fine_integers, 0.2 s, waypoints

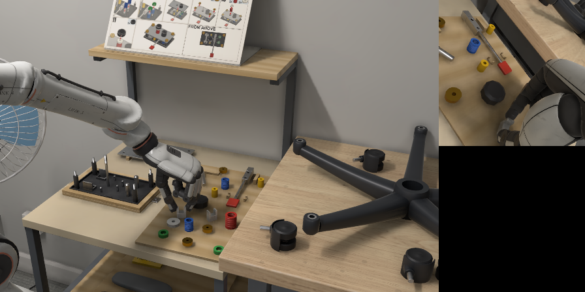R 522 -192 44, 0 0 -100, 50 -86 0, 6, tips 21 47 176, 22 86 178, 10 62 95, -13 57 85, -30 57 77. Base. Camera -494 -786 785, 81 39 -44, 43 -90 1
52173,-19209,4385,30327,8161,-75,583,2120,4706,17640,2195,8646,17783,954,6191,9518,-1345,5704,8515,-2965,5700,7651,0,0,0

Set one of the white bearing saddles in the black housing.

52314,-18353,5797,30316,8197,-79,0,2258,6484,17131,2440,6954,17226,959,6292,8972,-1445,5804,8115,-3007,5858,7236,-19,45,-8
